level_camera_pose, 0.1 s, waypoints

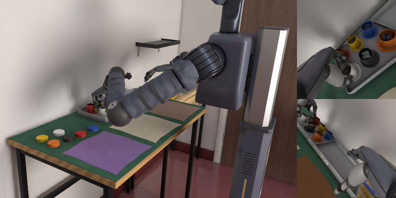R 63 419 1584, -29 96 2, -95 -29 7, 96, tips 15 -12 123, 21 106 124, 4 106 125, -13 107 122, -28 104 102. L -198 491 1320, 1 100 0, 78 0 -62, 32, tips 15 -22 124, 23 -70 125, 6 -70 125, -10 -43 56, -22 -42 51. Base. Camera 541, 2 31 95, 100 -5 0
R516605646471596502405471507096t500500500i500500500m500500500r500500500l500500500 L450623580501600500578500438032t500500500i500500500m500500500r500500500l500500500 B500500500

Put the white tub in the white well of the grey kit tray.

R516605646471596502405471508096 L450623580501600500578500438018t502480495i499511497m501509497
